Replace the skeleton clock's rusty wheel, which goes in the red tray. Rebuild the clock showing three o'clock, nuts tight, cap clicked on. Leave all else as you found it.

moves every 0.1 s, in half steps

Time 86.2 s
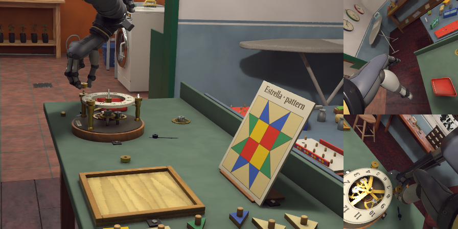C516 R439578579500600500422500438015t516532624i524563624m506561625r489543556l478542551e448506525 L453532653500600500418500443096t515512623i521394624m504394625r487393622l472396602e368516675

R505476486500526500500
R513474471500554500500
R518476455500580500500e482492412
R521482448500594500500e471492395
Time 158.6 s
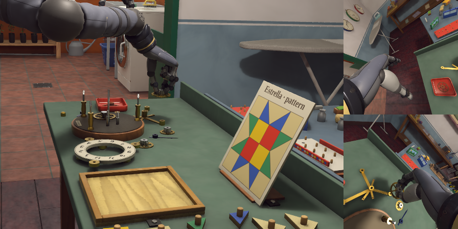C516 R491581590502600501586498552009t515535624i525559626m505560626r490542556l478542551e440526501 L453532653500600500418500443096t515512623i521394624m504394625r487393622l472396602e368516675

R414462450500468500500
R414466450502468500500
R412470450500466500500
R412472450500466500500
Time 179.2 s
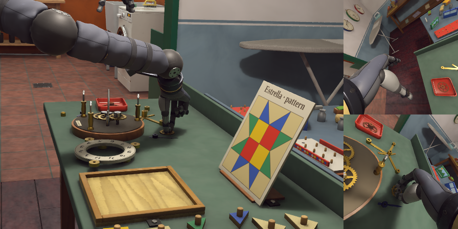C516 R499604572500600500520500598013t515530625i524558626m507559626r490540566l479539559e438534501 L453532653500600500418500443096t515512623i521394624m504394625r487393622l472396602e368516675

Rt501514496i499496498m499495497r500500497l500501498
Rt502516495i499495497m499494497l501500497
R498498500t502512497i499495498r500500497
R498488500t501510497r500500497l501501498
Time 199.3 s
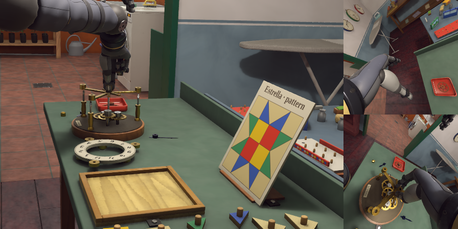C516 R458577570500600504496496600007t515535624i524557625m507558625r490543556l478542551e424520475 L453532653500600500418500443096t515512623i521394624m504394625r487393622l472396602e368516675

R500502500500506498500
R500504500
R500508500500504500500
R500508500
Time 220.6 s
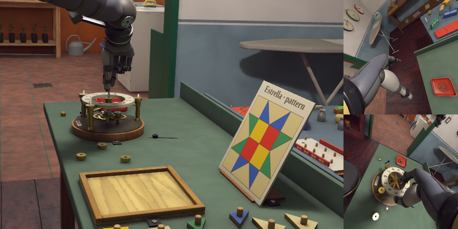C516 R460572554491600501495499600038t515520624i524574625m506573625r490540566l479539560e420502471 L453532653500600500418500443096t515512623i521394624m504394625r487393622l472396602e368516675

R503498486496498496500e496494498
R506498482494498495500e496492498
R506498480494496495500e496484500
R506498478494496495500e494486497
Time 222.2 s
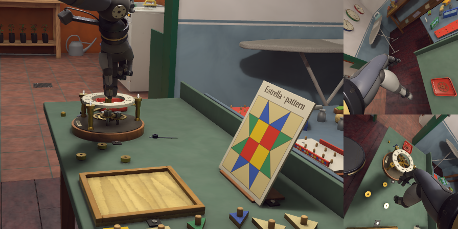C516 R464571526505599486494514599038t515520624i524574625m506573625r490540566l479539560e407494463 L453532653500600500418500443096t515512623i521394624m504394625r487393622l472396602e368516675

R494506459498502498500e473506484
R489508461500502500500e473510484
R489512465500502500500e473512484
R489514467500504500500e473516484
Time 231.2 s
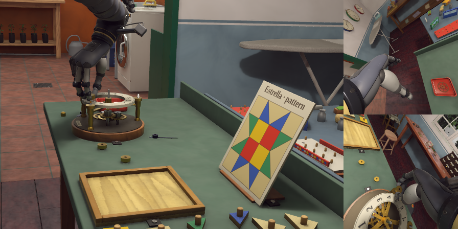C516 R449579552498600499446498416015t515532624i524563625m506561625r490543556l478542551e443504506 L453532653500600500418500443096t515512623i521394624m504394625r487393622l472396602e368516675

hold
hold
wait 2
R500502500
R500504502498500502500
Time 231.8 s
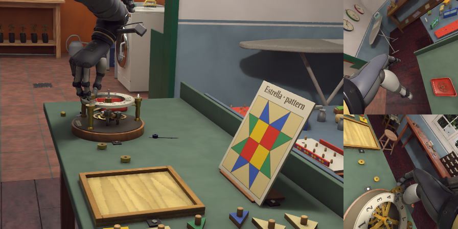C516 R449579552498600499446498416015t515532624i524563625m506561625r490543556l478542551e443504506 L453532653500600500418500443096t515512623i521394624m504394625r487393622l472396602e368516675

R502506502496500502500
R500508500
R500510500
R500510500
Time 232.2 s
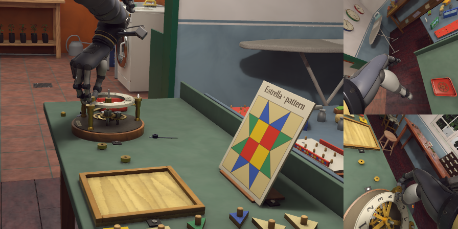C516 R449580552497600497446496416015t515532624i524563625m506561625r490543556l478542551e444505507 L453532653500600500418500443096t515512623i521394624m504394625r487393622l472396602e368516675

R500510500
R500508500
R500506500
hold
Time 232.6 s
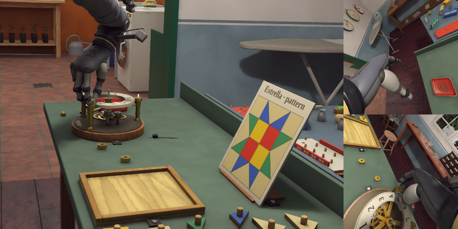C516 R449582552497600497446496416015t515532624i524563625m506561625r490543556l478542551e444506508 L453532653500600500418500443096t515512623i521394624m504394625r487393622l472396602e368516675

hold
R500504500500524500500
R500504500500550500500e495502486
R500502500502572500500
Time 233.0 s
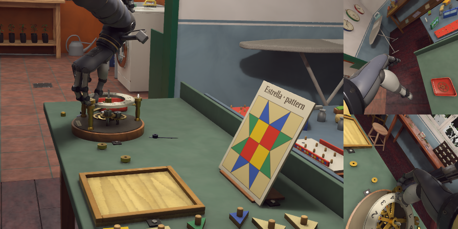C516 R449582552497600498427496432015t514532624i524562625m506561625r490543556l478542551e444506506 L453532653500600500418500443096t515512623i521394624m504394625r487393622l472396602e368516675

R500502500502586500500
R498504500502594502500e480506452
R498502500500594502500
R498502500500580500500
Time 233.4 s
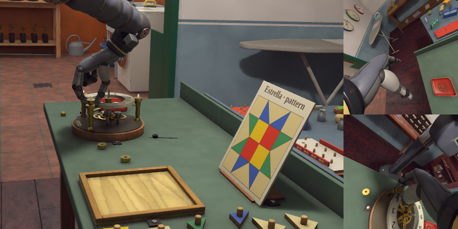C516 R449582552496600501400496492015t514532624i524562625m506561625r490543556l478542551e440507497 L453532653500600500418500443096t515512623i521394624m504394625r487393622l472396602e368516675

R498502500500562500500
R498502502500536500500
R498502502
hold
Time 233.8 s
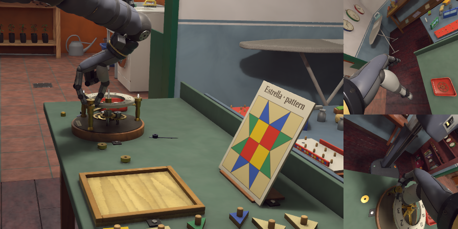C516 R449582552496600501401496514015t514531624i524562625m506560625r490543556l478542551e437508491 L453532653500600500418500443096t515512623i521394624m504394625r487393622l472396602e368516675

hold
R498502500t501508498i499496499m500496498
R496502500500500496500t499500500i500499500m500499500
R496500500498500496500t500499500i500502500m500501500
R496500496496500496500t500498500i500503500m500503500
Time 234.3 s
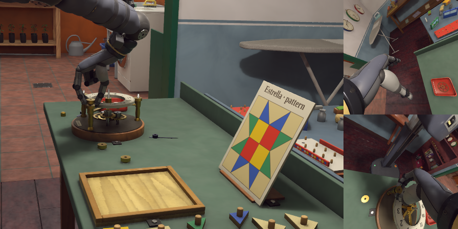C516 R449582552498600501401498514017t514529624i524562625m506561625r490543556l478542551e436508490 L453532653500600500418500443096t515512623i521394624m504394625r487393622l472396602e368516675

R488500481t500497500i500505500m500504500
R477500470t501495500i500507500m500509500r500499502l500499501
R465500483t502495500m500507500r500497503l500500503
R463500509r500498506l500499503
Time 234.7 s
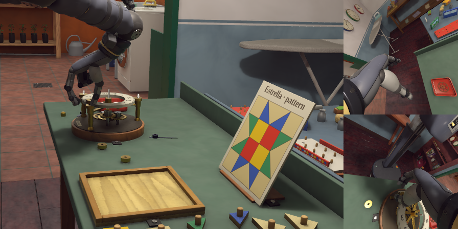C516 R444582548500600500401500514030t514524624i524569625m506569625r490541558l478541552e433509485 L453532652500600500418500443096t515512623i521394624m504394625r487393622l472396602e368516675

R470500521t501499500r500499504l501498506e502496502
R480500522e505492508
R490500525t496504500i499500500r500500502l500500503
R500500528t492505500r500500502l500500502
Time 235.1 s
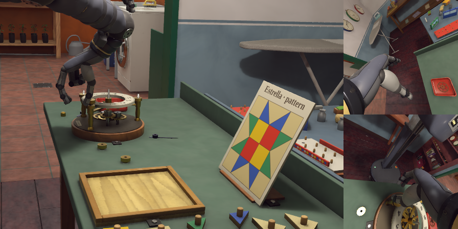C516 R440582551499600499401500514034t524521624i524570625m506570625r490540562l478539558e434508486 L453532652500600500417500444096t515512623i521394624m504394625r487393622l472396602e368516675

R511500529t489504500r500500502
R522500522t488498500r500500502
R529502509t489493500r500500502l501500501
R531502495t494490501r500500502
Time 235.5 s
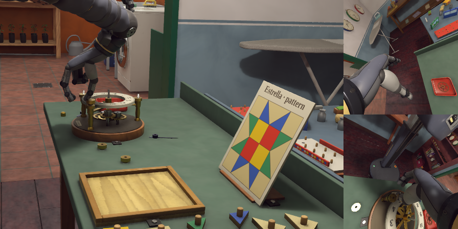C516 R442582555499600500401500514024t511531623i523570625m506570625r490540565l478539559e436508490 L453532653500600500418500443096t515512623i521394624m504394625r487393622l472396602e368516675

R522502482t498489501
R510500477t502491501
R498500476t505493501
R490500477t508498501
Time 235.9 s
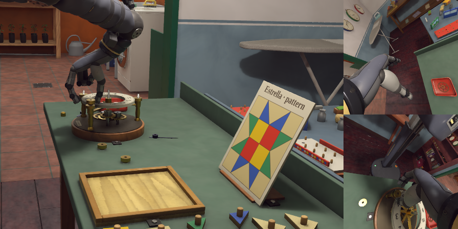C516 R445582552500600500401500513038t506518624i523570625m506570625r490540566l479539560e435508488 L453532653500600500418500443096t515512623i521394624m504394625r487393622l472396602e368516675

R481500484t509502501
R475500492t509506500
R474500504t507510500
R477500516t503512499
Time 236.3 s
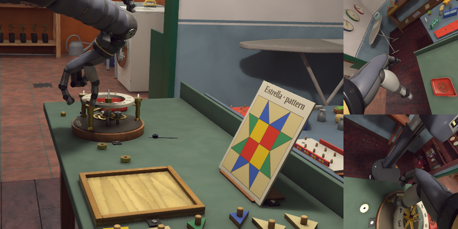C516 R441582549500600500401500514041t519514625i523570625m506570625r490540566l479539560e433509485 L453532652500600500418500443096t515512623i521394624m504394625r487393622l472396602e368516675

R488500525t499513499
R497500530t495511499
R512500527e516492525
R522500520t490500500
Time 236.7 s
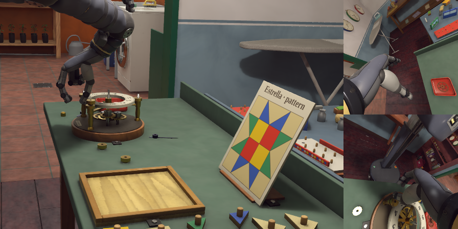C516 R440582554499600500401499514023t522532623i523570625m506570625r490540566l479539560e435508488 L453532652500600500417500444096t515512623i521394624m504394625r487393622l472396602e368516675

R527500508t491495501
R526502496t492490502
R523502484t496486502
R514502475t499484503
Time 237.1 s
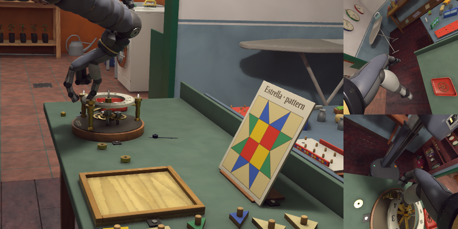C516 R444582555499600500401499513021t508534622i523570625m506570625r490540566l479539560e436508490 L453532653500600500418500443096t515512623i521394624m504394625r487393622l472396602e368516675

R504504472t504483503
R493504471t510488502
R480502478t511495501 L500498496
R473500492t510501500
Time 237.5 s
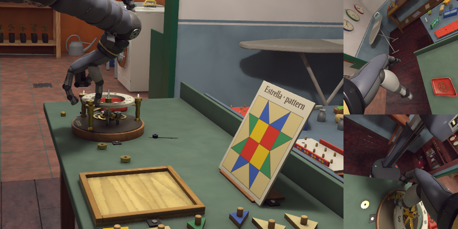C516 R444582550500600500401500513043t511513625i523570625m506570625r490540566l479539560e434508486 L453532653500600500418500443096t515512623i521394624m504394625r487393622l472396602e368516675

R475498508t508506500
R480498518t504509500
R490500523t500511499 L498500502
R500500526t496512499 L498500502
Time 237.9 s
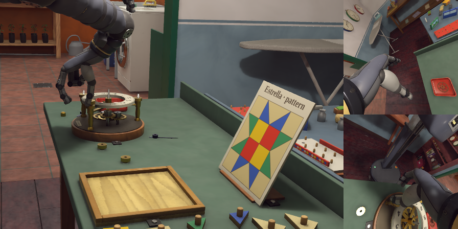C516 R440582551499600499401499514038t525518625i523570625m506570625r490540566l479539560e434509486 L453532652500600500417500444096t515512623i521394624m504394625r487393622l472396602e368516675

R512500527t494509499
R520498524t491504500
R527498512t487498501 L502502504
R532500503t484492502
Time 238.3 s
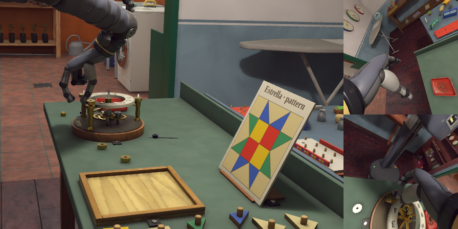C516 R442582554499600499401499514019t526536621i523570625m506570625r490540566l479539560e436509489 L453532652500600500417500443096t515512623i521394624m504394625r487393622l472396602e368516675

R539500489t484486503e502494504
R544502484t482479503e500494500
R537502489t485471505e500498500
Rt487462507e500498500
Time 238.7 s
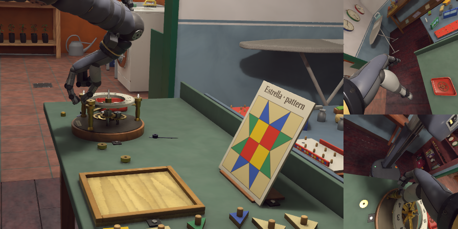C516 R445582551498600499401498513005t515550616i523570625m506570625r490540566l479539560e436508489 L452531653500600500418500443096t515512623i521394624m504394625r487393622l472396602e368516675

R526498500t489454507
Rt491452506
R510514501500502500500t495459504
R506514501500510498500t497458503
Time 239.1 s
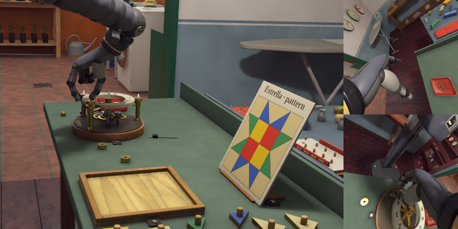C516 R446580552499600500401499514019t511536620i523570625m506570625r490540566l479539560e436508489 L452531653500600500418500443096t515512623i521394624m504394625r487393622l472396602e368516675

R498514498500522498500t498458502
R488514495500534498500t499459501
R483512492500538500500t502462500
R495500492500526502500t505467500
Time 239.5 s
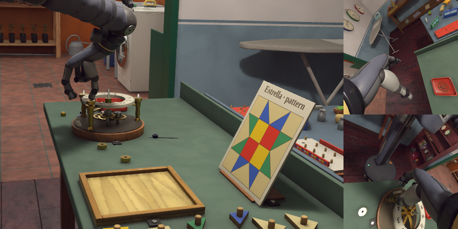C516 R442580552500600501406500534036t506519623i523570625m506570625r490540566l479539560e431509482 L452532653500600500418500443096t515512623i521394624m504394625r487393622l472396602e368516675

R515488491500512502500t510474500
R534494497t510493501
R538506503t503521502
R526516504t500527501
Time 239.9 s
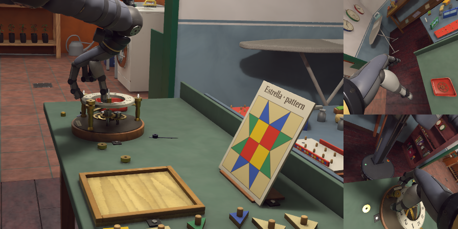C516 R447579551499600501408499539054t516501625i523570625m506570625r490540566l479539560e431509483 L453532652500600500418500443096t515512623i521394624m504394625r487393622l472396602e368516675

R510520503t499522500e509498515
R504516500
hold
hold
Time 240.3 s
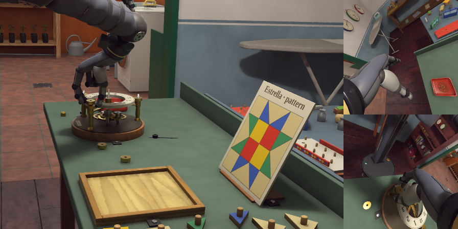C516 R449583551499600501408499539033t515522625i523570625m506570625r490540566l479539560e433509484 L453532653500600500418500443096t515512623i521394624m504394625r487393622l472396602e368516675

hold
Rt500501500
hold
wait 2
R498500500500504500500t500506500i500492500m500492500
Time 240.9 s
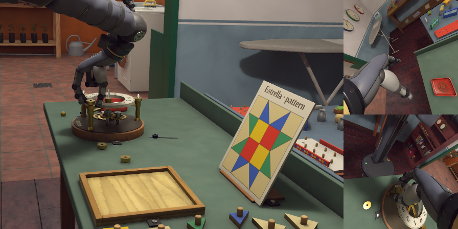C516 R449582551499600501408499539032t515523625i523570625m506570625r490540566l479539560e432509484 L453532653500600500418500443096t515512623i521394624m504394625r487393622l472396602e368516675

R498498500500508500500i500490500m500490500
R500498500500512500500t500506500i500495500m500495500
R500500500500514500500t500506500i500496500m500496500
R500500500500518500500t500505499m500497499
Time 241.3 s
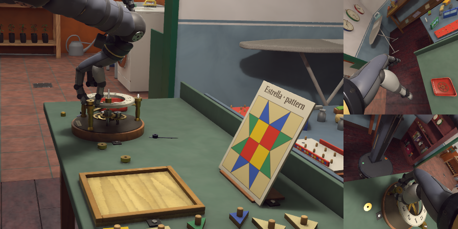C516 R449582551500600501411499546019t515529625i523563625m506563626r490540566l479539560e431509482 L453532653500600500418500443096t515512623i521394624m504394625r487393622l472396602e368516675

R500500500500526500500t501514495i499493498m500492497r500500498l500500498
R498500500500542500500t503523491i498489496m499488494r500500497
R500500500500556500500t502519493i499491496m499489495l501500497
R500498500500552500500t502519494i499491497m499489496r500500497
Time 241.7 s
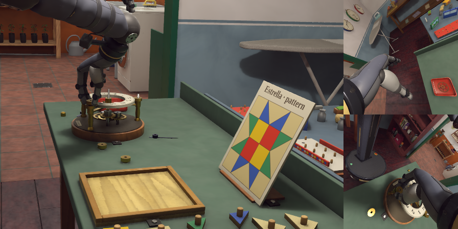C516 R449583551499600500429499571015t515532624i523560625m506562625r490540563l479539558e426510476 L453532653500600500418500443096t515512623i521394624m504394625r487393622l472396602e368516675

R500498502500540500500t502520493i499490497m500488495r500500497l501500498
R500498502500536500500t503521493m500487495l500500498
R500498500500536498500t503520493m500488495r500500497l500500498
R500498500500536498500t502518494i498492497m499489495l500500498
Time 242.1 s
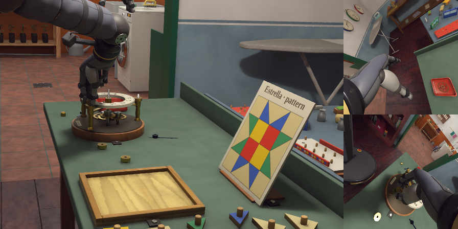C516 R449582551500600500453500588014t515531624i524560625m506562625r490540560l479539555e420511470 L453532653500600500418500443096t515512623i521394624m504394625r487393622l472396602e368516675

R500500500500538500500t502517495m499490496r500501497l500501498
R500500500500556500500t502515495i498493498l500501498
R502500500500578500500i499494498m500491496l500501498
R500500498500582500500t503514496r500501499l500501498
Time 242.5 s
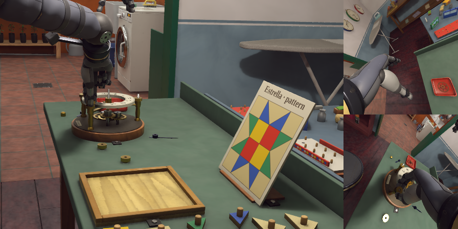C516 R448582552500600500494500600015t514531624i524559625m506562625r490541558l479541552e412512464 L453532653500600500418500443096t515512623i521394624m504394625r487393622l472396602e368516675

R500500498500574500500e456510476
R502500498500568500500t505513496r499501499l500501499
R502500498500568500500r499501499
R500500498500568500500
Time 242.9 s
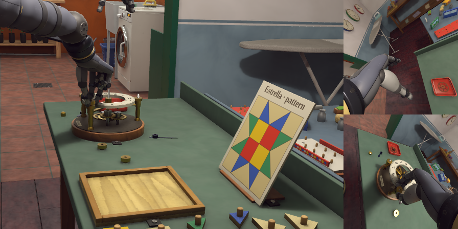C516 R448583552500600500545500589014t513532624i525560625m506562625r490542556l478542551e405513460 L453532653500600500418500443096t515512623i521394624m504394625r487393622l472396602e368516675

R500500498500568500500
R500500498500564500500t506514496i498494498r500501499
R502498498500548500500
R502498498498536500500
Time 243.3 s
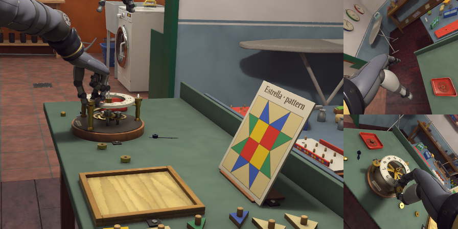C516 R448582552500600501578499562014t512532624i525559625m506562625r490543556l478542551e407513461 L453532653500600500418500443096t515512623i521394624m504394625r487393622l472396602e368516675

R502500498498530500500t509513496m499489496
R500500500500498500500
hold
hold
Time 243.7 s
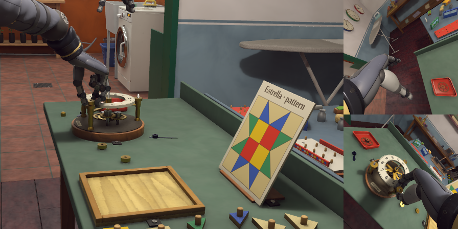C516 R448583552500600501581499558014t513532624i524559625m506562625r490543556l478542551e408513462 L453532653500600500418500443096t515512623i521394624m504394625r487393622l472396602e368516675

hold
Rt509514496i498494498
Rt509513496m500491496
Rt504506499i499497499m500496498
R500502498t500499500i500501500m500501500
R500500498t500498500i500502500m500502500
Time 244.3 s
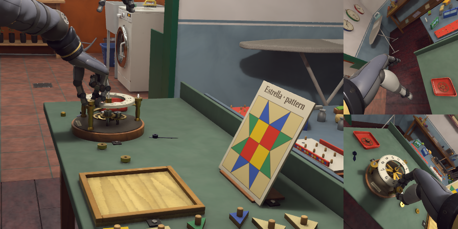C516 R448583552500600501581500559015t512531624i525559625m506562625r490543556l478542551e408513462 L453532653500600500418500443096t515512623i521394624m504394625r487393622l472396602e368516675

Rt500497500i500503500m500503500
R500488498t500496500i500504500m500503500
R500474498500502500500t501494500i500509500m500506500r500499502l500499501
R507476487500512500500t502496500i499509500r500498506l501498505
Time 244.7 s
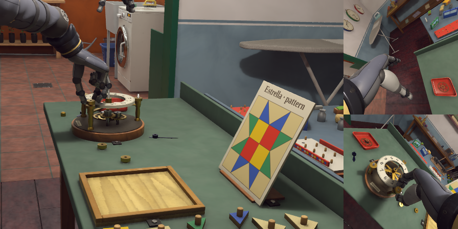C516 R449580552500600500582500558024t512526624i525565625m506567626r490543556l478542551e407513461 L453532653500600500418500443096t515512623i521394624m504394625r487393622l472396602e368516675

R517490469500526500500t502497500i499506500r500499505l500499504
R526520452500542500500i499502500r500499503l501498504
R534552439500554500500t501499500i500499500r500500502l501498503
R534572439500554500500r500500502l501499503
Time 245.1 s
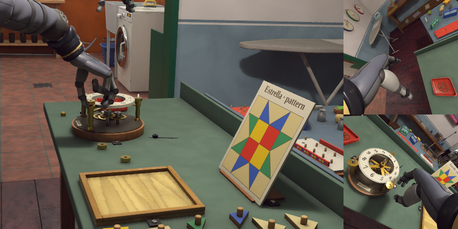C516 R454584542500600501595500532032t514524624i524571625m506570626r490541561l479539556e405513460 L453532653500600500418500443096t515512623i521394624m504394625r487393622l472396602e368516675

R531578445498548500500r500500502
R521566462498532500500r500500502l500500502
R510546483500516500500r500500502
R502524496r500500502
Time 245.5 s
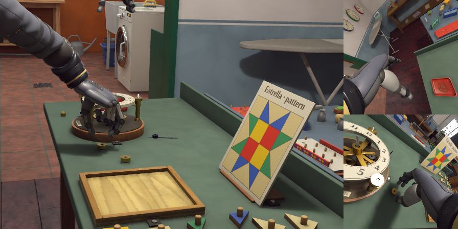C516 R459598533500600500600500507032t515524624i524570625m506570626r490541564l479538559e410513463 L453532653500600500418500443096t515512623i521394624m504394625r487393622l472396602e368516675

R500508500l500501501
Rr500499501
hold
hold
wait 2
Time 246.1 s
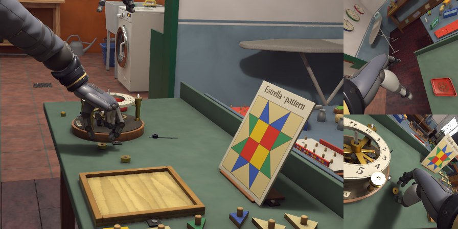C516 R459599533500600500600500507032t515524624i524570625m506570626r490540566l478539560e410513463 L453532653500600500418500443096t515512623i521394624m504394625r487393622l472396602e368516675

R500512500
R500526502
R500530502
R500524500
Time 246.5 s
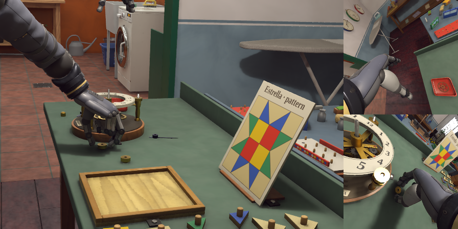C516 R459604533500600500600500507032t515524624i524570625m506570626r490540566l478539560e413513465 L453532653500600500418500443096t515512623i521394624m504394625r487393622l472396602e368516675

R500514500
hold
Rm501500499
hold
Rt500503500i500497500m501495500
